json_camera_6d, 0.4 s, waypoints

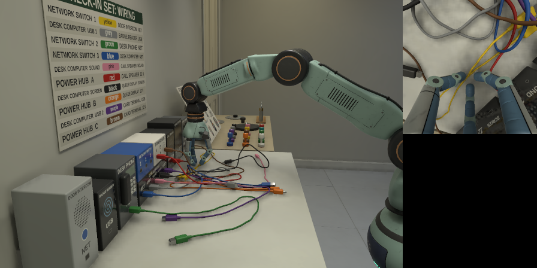R -17 99 1182, 2 98 21, -99 -1 15, 18, tips 0 -17 147, 15 9 146, -15 9 146. Base. Camera 381, -1 -98 -22
{"arm": {"position": [-0.017, 0.099, 1.182], "rotation": [-0.145, 0.211, -0.967, -0.989, -0.011, 0.145], "gripper": 0.018, "thumb": [0.000, -0.017, 0.147], "index": [0.015, 0.009, 0.146], "middle": [-0.015, 0.009, 0.146]}, "base": [0.000, 0.000, 0.000]}

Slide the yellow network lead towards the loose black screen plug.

{"arm": {"position": [-0.017, 0.108, 1.184], "rotation": [-0.144, 0.211, -0.967, -0.989, -0.012, 0.145], "gripper": 0.018, "thumb": [0.000, -0.018, 0.147], "index": [0.015, 0.009, 0.146], "middle": [-0.015, 0.009, 0.146]}, "base": [0.000, 0.000, 0.000]}
